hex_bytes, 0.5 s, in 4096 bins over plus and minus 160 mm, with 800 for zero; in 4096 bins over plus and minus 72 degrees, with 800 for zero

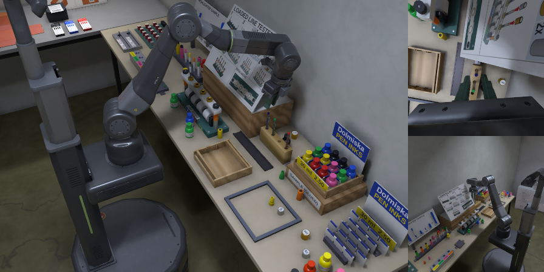R 248 898 1228, -14 98 16, 75 0 67, 23. Base. Camera 1088, 0 65 76, 100 1 0

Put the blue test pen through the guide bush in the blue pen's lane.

7B881094C800800800C9C800800800
